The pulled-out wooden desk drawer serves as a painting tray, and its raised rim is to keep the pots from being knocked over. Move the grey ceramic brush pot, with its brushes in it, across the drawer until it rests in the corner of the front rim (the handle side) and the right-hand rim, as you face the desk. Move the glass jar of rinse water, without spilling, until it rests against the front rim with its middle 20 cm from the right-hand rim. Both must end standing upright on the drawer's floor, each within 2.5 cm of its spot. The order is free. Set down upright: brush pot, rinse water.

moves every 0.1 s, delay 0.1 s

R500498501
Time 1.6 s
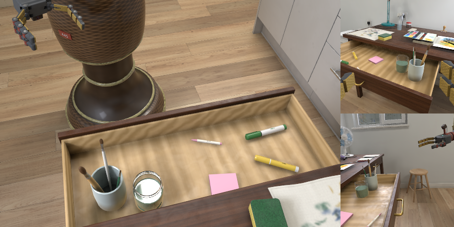C550 R424635434562521425425490435132e387517496

R501500499
R502501495
R506505486502501501500
R509508476503502502492
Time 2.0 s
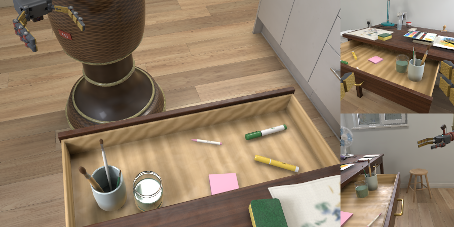C550 R424636433562521425424490435132e387518495

R514513466505503503500
R517517459508503504489
R519519454510504505500
R519519452511505506493
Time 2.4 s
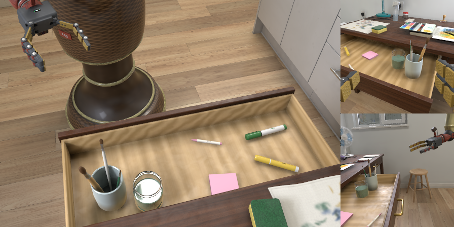C550 R430642418559530425423493437118e395519488

R520520452512506506500
R520519451512507506492
R520520451512507507500
R519519451512506507493
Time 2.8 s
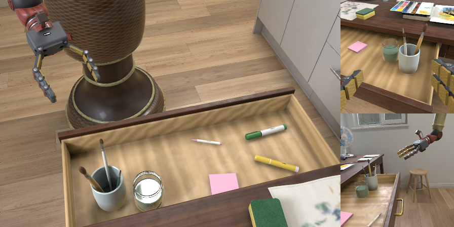C550 R439652395549548427418497443108e411520478

R519520452512506507500
R519520452511506506500
R519520454510505505500
R518519456508504505500
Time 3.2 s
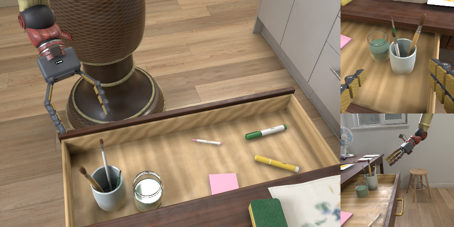C550 R446660377541561432414500448104e418523472

R515517462506503504500
R513514469504502502500
R509510479
R505506487500501501500
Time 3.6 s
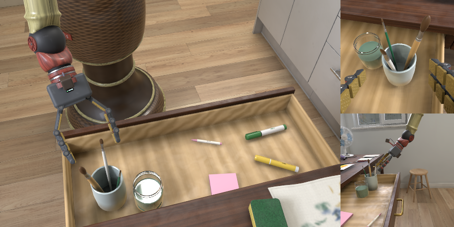C550 R453668362536568437413501451104e425531462

R502502495
R501499499
R500499501
hold
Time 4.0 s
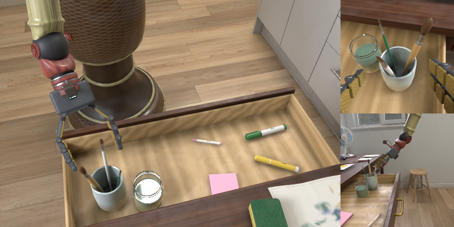C550 R453669360536568436413500451104e426533461

hold
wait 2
R499497502
R499496503
hold
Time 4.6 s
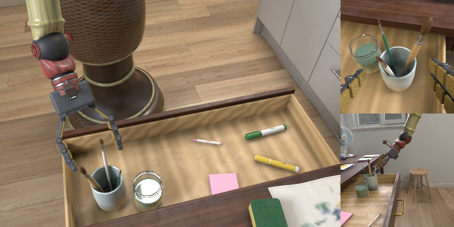C550 R453669360535568436413500451104e426533461

hold
hold
R502501498
R504505493
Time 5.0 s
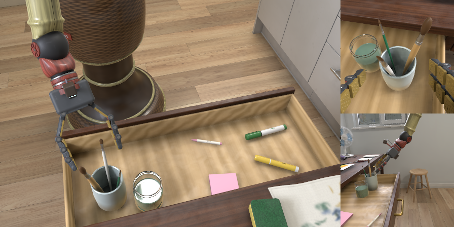C550 R453668360535568436413500451104e426532461

R508512487
R511517483
R511517483
R508514486500500500467
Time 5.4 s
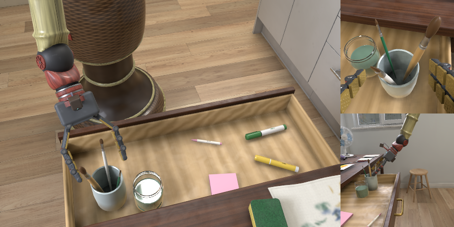C550 R457675353536568436413500451104e428540456

R505508491
R503504495
hold
hold
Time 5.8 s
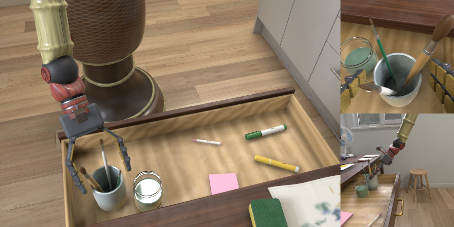C550 R459678350536569437413500451102e429544453

hold
R500498501
hold
hold
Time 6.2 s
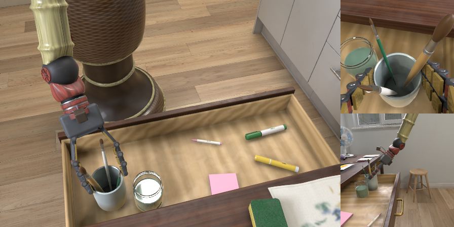C550 R459678350536569436413500451078e429544453

hold
hold
R500498501499500500492
hold
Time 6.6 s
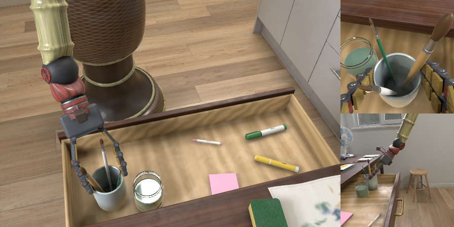C550 R459678350536568436413500451078e429544453

hold
hold
R499496502
R498493504
